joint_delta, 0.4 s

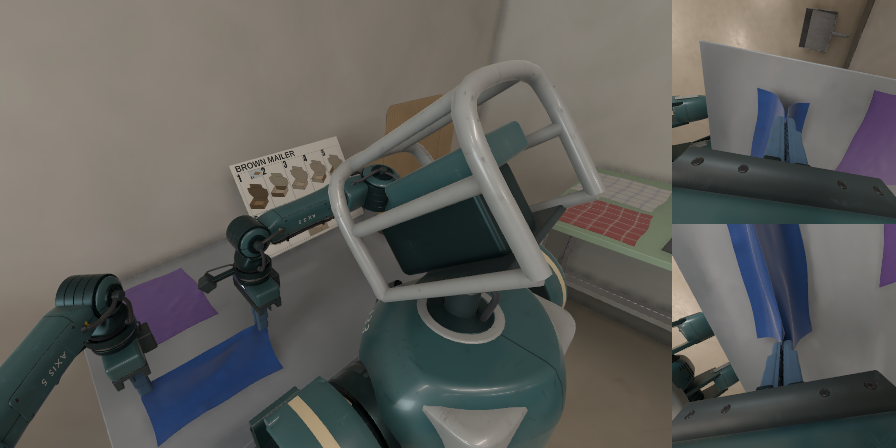R joints 107 -2 -93 87 -73 86 0, 380 105 95, 0 3 -100, 100 -5 0, 2. L joints 125 71 -115 114 -75 92 -52, 392 329 95, 0 -3 -100, 100 -5 0, 2. Torso joints 267. Base. Camera -99 308 624, 65 -56 -52, -66 -75 -2

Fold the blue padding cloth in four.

R538596539595539539501501 L555440519536578516606501
